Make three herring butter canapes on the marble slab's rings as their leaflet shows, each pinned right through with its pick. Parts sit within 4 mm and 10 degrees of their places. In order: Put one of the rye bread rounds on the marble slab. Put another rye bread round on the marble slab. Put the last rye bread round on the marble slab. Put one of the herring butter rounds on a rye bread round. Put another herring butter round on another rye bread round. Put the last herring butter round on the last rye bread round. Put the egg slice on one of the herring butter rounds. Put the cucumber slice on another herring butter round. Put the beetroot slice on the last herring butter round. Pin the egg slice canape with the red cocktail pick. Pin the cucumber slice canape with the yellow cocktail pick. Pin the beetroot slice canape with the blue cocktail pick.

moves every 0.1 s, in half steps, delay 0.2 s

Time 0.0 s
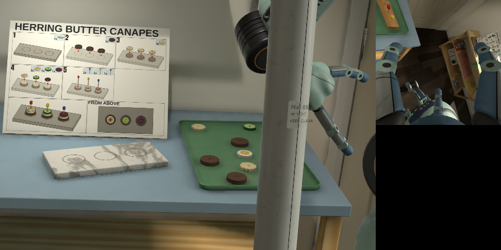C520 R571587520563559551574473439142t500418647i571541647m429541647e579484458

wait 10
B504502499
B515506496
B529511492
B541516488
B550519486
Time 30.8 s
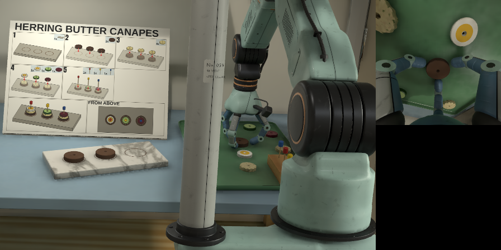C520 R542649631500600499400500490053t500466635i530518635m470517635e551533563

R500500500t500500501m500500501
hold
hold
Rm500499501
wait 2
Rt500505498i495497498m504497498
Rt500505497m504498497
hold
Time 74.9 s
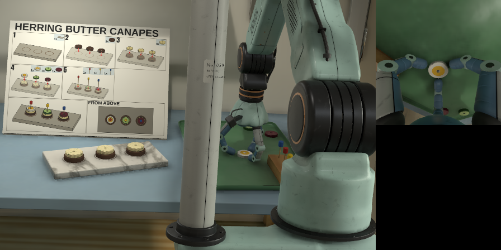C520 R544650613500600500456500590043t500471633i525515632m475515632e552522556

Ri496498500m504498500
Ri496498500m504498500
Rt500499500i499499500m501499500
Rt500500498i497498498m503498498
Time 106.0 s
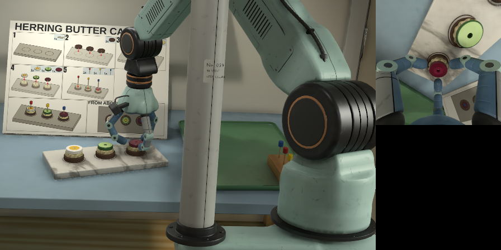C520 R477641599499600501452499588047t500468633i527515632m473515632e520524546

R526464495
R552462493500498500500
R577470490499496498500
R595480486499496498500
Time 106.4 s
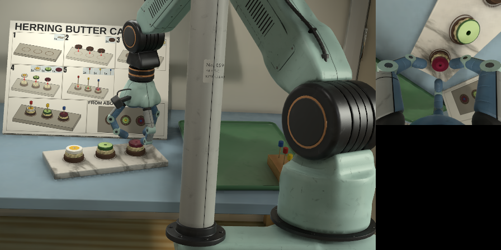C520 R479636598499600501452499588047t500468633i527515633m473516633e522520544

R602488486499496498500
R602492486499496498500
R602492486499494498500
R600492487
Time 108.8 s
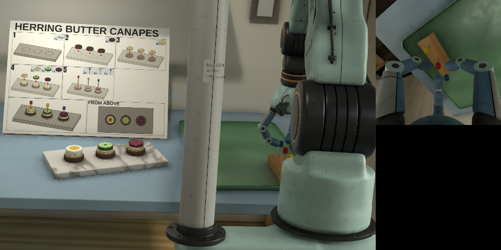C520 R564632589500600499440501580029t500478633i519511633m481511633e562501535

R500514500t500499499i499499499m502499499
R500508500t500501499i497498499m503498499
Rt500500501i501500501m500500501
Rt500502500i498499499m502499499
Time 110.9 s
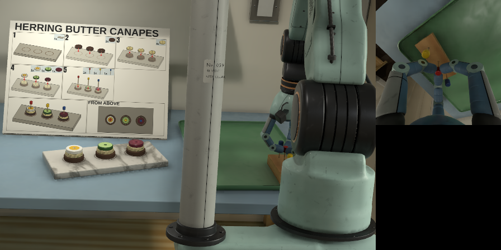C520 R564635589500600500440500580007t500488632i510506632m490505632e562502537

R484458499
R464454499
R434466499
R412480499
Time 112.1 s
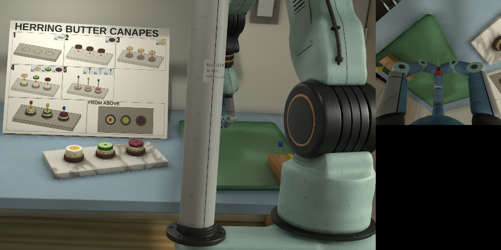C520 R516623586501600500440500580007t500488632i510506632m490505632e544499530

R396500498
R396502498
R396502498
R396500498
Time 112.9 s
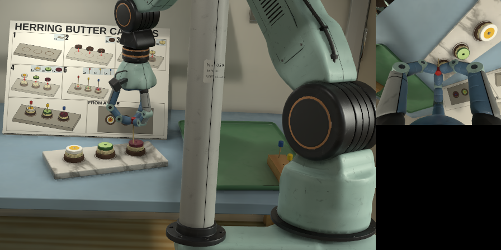C520 R473623584501600500440501580007t500488632i510506632m490505632e524509534

R404500499
R416502498
R433502498501498502500
R452500499
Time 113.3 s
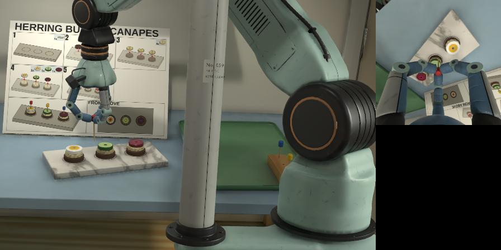C520 R451623583501600499439501580007t500488632i510506632m490505632e512519535

R474500499
hold
hold
hold
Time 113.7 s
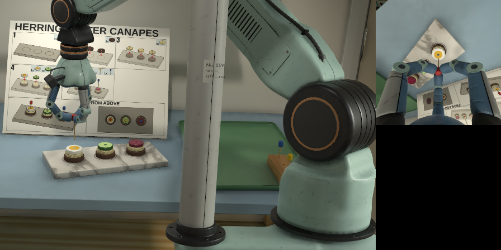C520 R442623583500600500439500579007t500488632i510506632m490505632e506525535

R501502502498500501500
R501506502497500502500
R501510502496500501500
R500512500494500502500
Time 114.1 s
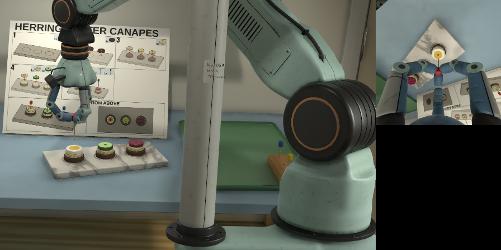C520 R443624583499600499439500579007t500488632i510506632m490505632e506525535

R500512500
R501510502
R500510500
R499510498
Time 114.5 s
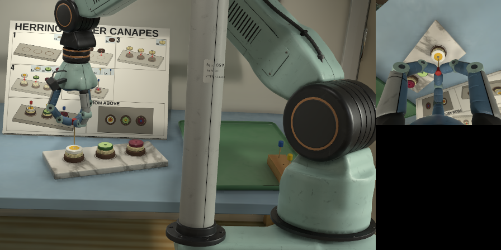C520 R443626583498600496439502579007t500488632i510506632m490505632e506526537

R499510498m505496496
R500508500
R500508500
R500510500
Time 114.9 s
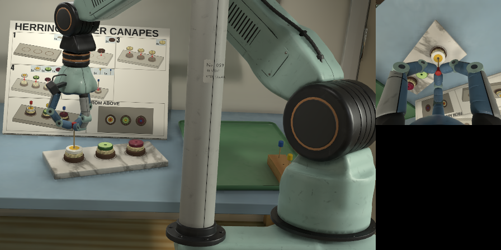C520 R442628583498600496439502579007t500488632i510506632m490505632e505528537

R500510500
R500510500
R500510500
R500510500
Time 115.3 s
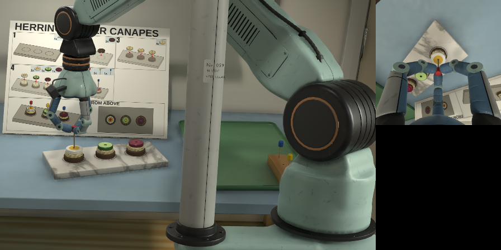C520 R442630583498600496439502579007t500488632i510506632m490505632e505529537

R500510500
R500510500
R500510500
R500508500
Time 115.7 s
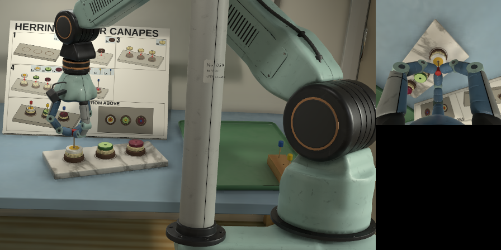C520 R442632583498600496439502579007t500488632i510506632m490505632e504529538

R500508500
R500506500
R500506500
R500506500
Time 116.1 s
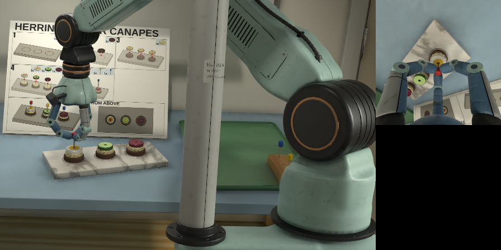C520 R442634583498600496439502579007t500488632i510506632m490505632e504530538

R500500500
hold
R500500500
hold
hold
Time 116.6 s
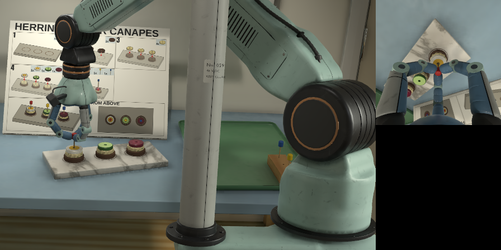C520 R442634583498600496439502579007t500488632i510506632m490505632e504530538

hold
Rt500503498i496497497m504497497
Rt500501499i498499499m502499499
Rt500499500i501501500m499501500
Rt500497500i503502500m497502500
Rt500495500i504503500m496502500
Rt500492500i507504500m493504500
Rt500495500i505503500m495503500
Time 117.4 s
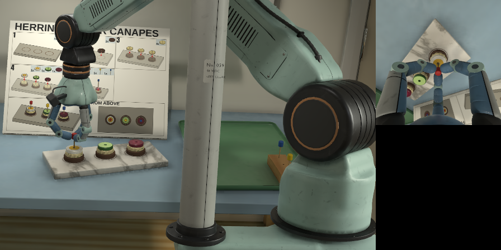C520 R443634583498600496439502579012t500486632i512507632m488506632e504530538

hold
R500498500m499501501
R500486500t500500501
R504472499
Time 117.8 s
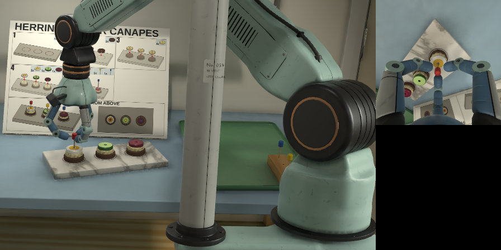C520 R443634583498600496439502579024t500480632i517510632m483509632e504530538

R524462499
R550462497
R576474495499502498500
R594490495
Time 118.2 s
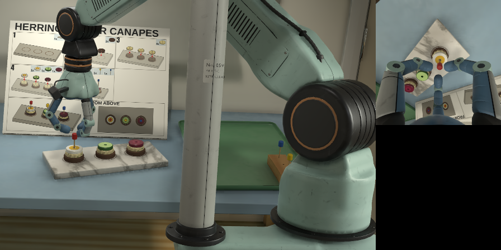C520 R445629583498600496439502579024t500480633i518510632m483510633e506526537

R602498493
R605502494502500499500
R602504493
R601504494
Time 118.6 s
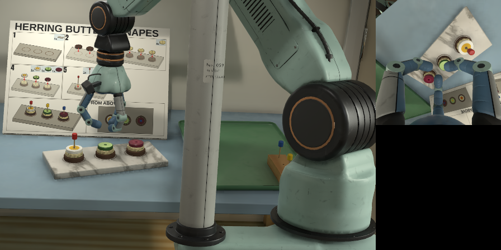C520 R467626582498600496440502580024t500480633i518510632m483510633e521512535

R601504494500502497500
R602504493
R602504493
R604504495
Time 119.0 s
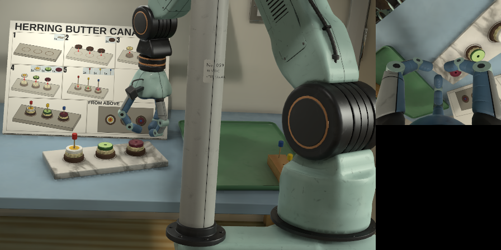C520 R487627581499600497440501580024t500480633i518510632m483510633e530506533

R601504494
R602504493502502499500
R602504493
R601502494500500497500
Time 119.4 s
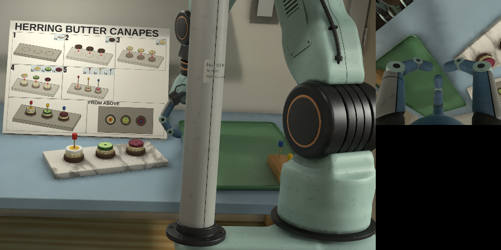C520 R510628581499600498440501580024t500480633i518510632m483510633e540501531

R601504494500500497500
R602504493
R602504493
R601504494500502497500
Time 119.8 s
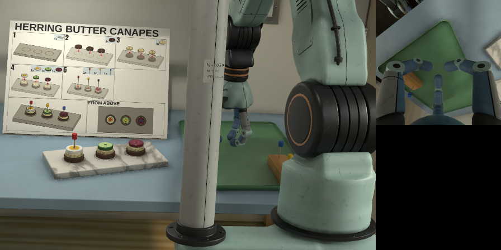C520 R532629580499600498441501580024t500480633i518510632m483510633e550498529

R596504495
R584504495
R565502496500500497500
R546502498
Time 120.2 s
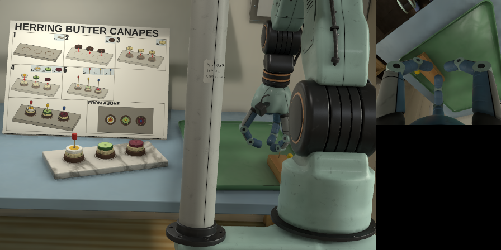C520 R555630579499600499441500581024t500480633i518510632m483510633e558496528

R524502499
R507500500502500499500
R500500500
hold
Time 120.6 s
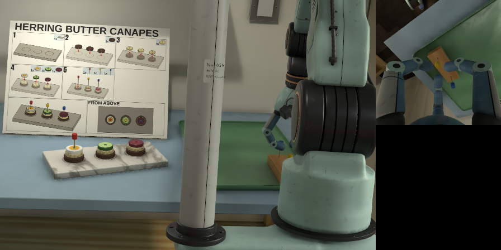C520 R565630578500600499441501581024t500480633i518510632m483510633e562496528

hold
R500504500
R500510500
R500516500
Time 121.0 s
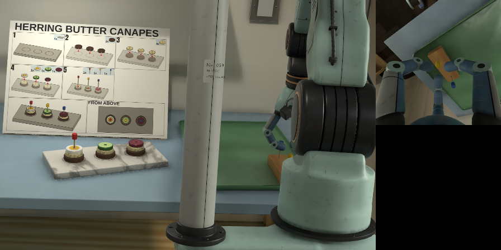C520 R565630578500600500441500581024t500480633i518510632m483510633e562496528

R500518500
R501518502
R500518500
R500514500
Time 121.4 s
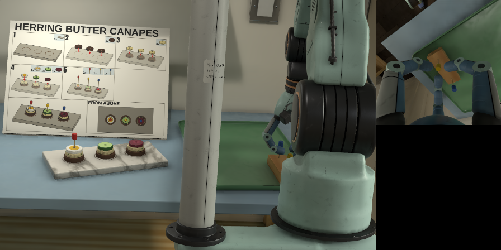C520 R565634579500600500441500581024t500480633i518510632m483510633e562498532

R500508500
R500504500
hold
hold
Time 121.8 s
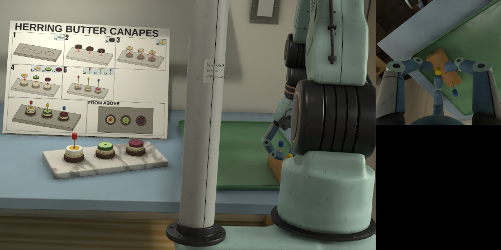C520 R566636579500600500441500581024t500480633i518510632m483510633e562499533

Rt500505500i496498501m505497500
hold
Rt500505500m505497500
Rt500504500i495497500m505497500
Rt500504500i495497500m505497500
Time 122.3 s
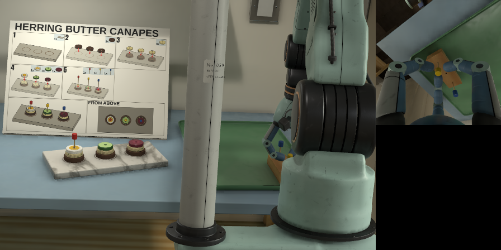C520 R565636578500600500441500581016t500484633i515509633m486508633e562499533

Rt500504500i495497500m505497500
Rt500500499i499499499m501499499
Rt500502498i496498497m504498497
Rt500504496i494496494m506497494
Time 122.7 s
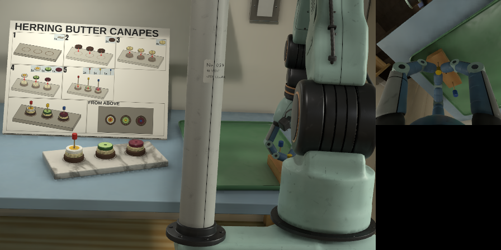C520 R565636578500600500441500581009t500487633i511507634m490505634e562499533

Rt500505496i492496494m508496494
R500498500t500505497i493496495
R500492500m507497496
R500486500
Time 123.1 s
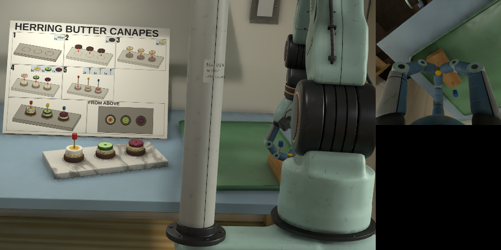C520 R566636579500600500441500581007t500488632i511506632m491505632e562499533

R500476500
R497464502
R482456503
R459454506
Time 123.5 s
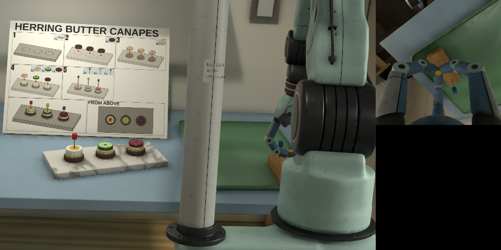C520 R565633579500600500441500581007t500488632i511506632m491505632e562498531

R427466510
R404480515
R392492516
R391498514
